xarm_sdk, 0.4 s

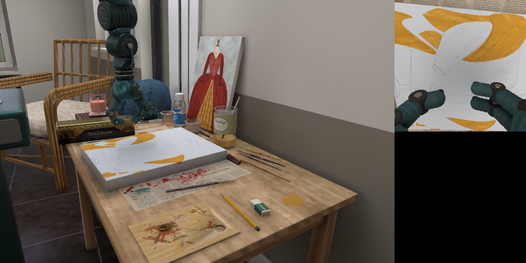R 436 105 121, 3 1 -100, 99 14 3, 31, tips 0 -28 127, 35 103 129, 12 21 131, -12 21 131, -35 103 129. Camera 157 -775 388, 50 81 -31, 85 -52 1
arm.set_servo_cartesian([435.9, 104.8, 120.6, 178.0, -0.1, 97.9])
arm.set_gripper_position(206)
arm.move_thumb(0.0, -28.1, 127.4)
arm.move_index(34.5, 102.7, 129.0)
arm.move_middle(11.5, 20.7, 130.5)
arm.move_ring(-11.5, 20.6, 130.5)
arm.move_little(-34.5, 102.7, 129.0)

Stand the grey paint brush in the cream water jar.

arm.set_servo_cartesian([446.3, 17.9, 112.9, 177.0, 0.1, 63.5])
arm.set_gripper_position(138)
arm.move_thumb(0.0, -21.8, 127.5)
arm.move_index(34.5, 100.6, 130.5)
arm.move_middle(11.5, 18.0, 129.9)
arm.move_ring(-11.5, 17.8, 130.1)
arm.move_little(-34.5, 100.6, 130.5)
